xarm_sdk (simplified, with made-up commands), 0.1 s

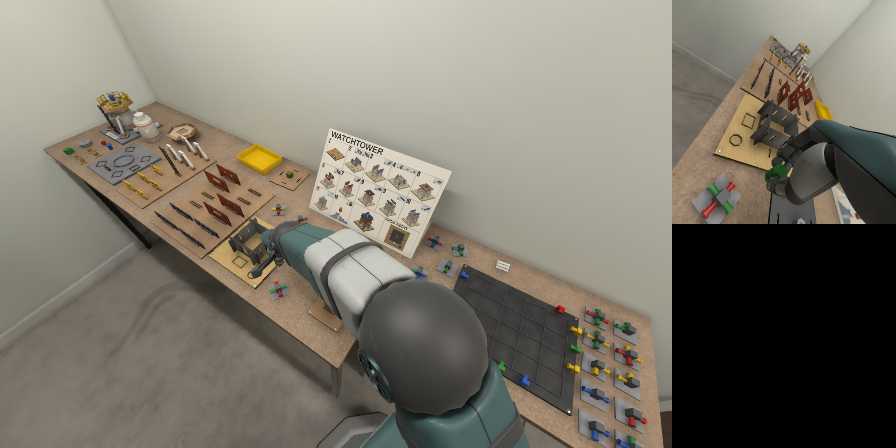R 101 654 100, 1 0 -100, 8 100 0, 12, tips 16 31 124, 24 58 125, 7 58 125. Base. Head 52 50. Camera -13 234 732, 39 51 -77, 79 -61 0
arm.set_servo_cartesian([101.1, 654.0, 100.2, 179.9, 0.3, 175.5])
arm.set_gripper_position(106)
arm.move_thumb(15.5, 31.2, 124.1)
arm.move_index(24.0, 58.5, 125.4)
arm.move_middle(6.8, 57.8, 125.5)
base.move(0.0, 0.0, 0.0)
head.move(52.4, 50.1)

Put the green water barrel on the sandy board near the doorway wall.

arm.set_servo_cartesian([57.6, 684.3, 99.3, 180.0, 0.3, 179.3])
arm.set_gripper_position(0)
arm.move_thumb(15.6, 46.0, 119.3)
arm.move_index(22.6, 53.0, 123.5)
arm.move_middle(5.7, 50.1, 122.4)
base.move(0.1, 0.0, 0.0)
head.move(52.2, 50.1)
